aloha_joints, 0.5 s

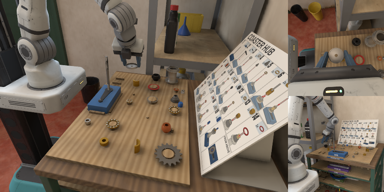R joints 12 11 122 36 57 57, 466 26 966, 3 50 -86, 100 -4 1, 51. Torso joints 431. Camera 618 -668 1241, -11 84 -52, 99 16 4
[0.214, 0.196, 2.137, 0.634, 1.003, 0.995, 0.46, 0.431]

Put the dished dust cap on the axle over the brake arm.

[0.436, 0.063, 2.050, 0.503, 1.283, 0.968, 0.42, 0.431]
